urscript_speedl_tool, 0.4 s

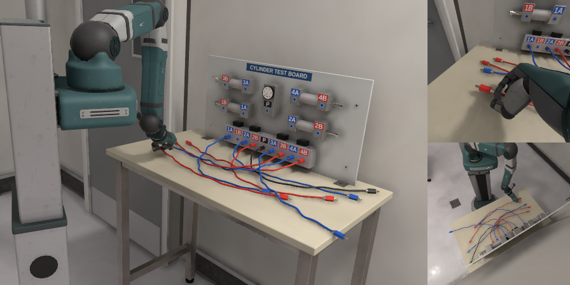R -183 528 1496, -35 81 47, 81 0 59, 0, tips 18 36 106, 20 51 108, 6 44 70. Base. Camera 1396, 2 31 95, 100 -5 0

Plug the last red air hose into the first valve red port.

speedl(in_tool([0.180, -0.087, 0.046, 0.29, 0.11, 0.05]), a=5)
rq_move(254)
set_thumb([0.000, 0.000, 0.000])
set_index([0.000, 0.000, 0.000])
set_middle([0.000, 0.000, -0.007])
set_base([0.000, 0.000, 0.000])
